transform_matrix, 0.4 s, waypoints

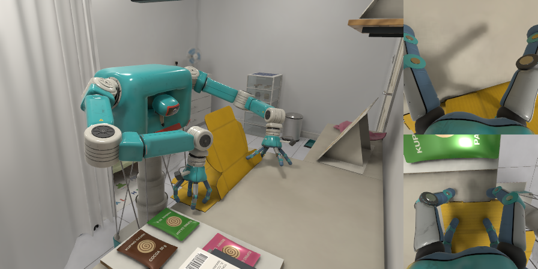R 433 -249 821, -1 -18 -98, -67 73 -13, 76, tips 0 -44 123, 44 0 123, 0 45 123, -44 0 123. L 562 157 823, 12 -34 -93, 68 -66 32, 126, tips 0 98 106, 99 0 106, 0 -105 99, -105 0 99. Base. Camera 857 -855 1327, -51 79 -34, 84 55 2
right matrix: -0.738 -0.675 -0.008 0.433 -0.662 0.727 -0.182 -0.249 0.129 -0.129 -0.983 0.821; gripper: 0.076; thumb: 0.000 -0.044 0.123; index: 0.044 0.000 0.123; middle: 0.000 0.045 0.123; ring: -0.044 0.000 0.123
left matrix: 0.727 0.677 0.116 0.562 0.670 -0.662 -0.337 0.157 -0.151 0.322 -0.935 0.823; gripper: 0.126; thumb: 0.000 0.098 0.106; index: 0.099 0.000 0.106; middle: 0.000 -0.105 0.099; ring: -0.105 0.000 0.099
base: 0.000 0.000 0.000

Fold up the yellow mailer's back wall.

right matrix: -0.740 -0.672 -0.009 0.432 -0.656 0.726 -0.208 -0.251 0.146 -0.148 -0.978 0.809; gripper: 0.084; thumb: 0.000 -0.045 0.123; index: 0.045 0.000 0.123; middle: 0.000 0.052 0.125; ring: -0.049 0.000 0.123
left matrix: 0.506 0.827 0.246 0.578 0.836 -0.400 -0.375 0.184 -0.212 0.395 -0.894 0.822; middle: 0.000 -0.107 0.093; ring: -0.100 0.000 0.103
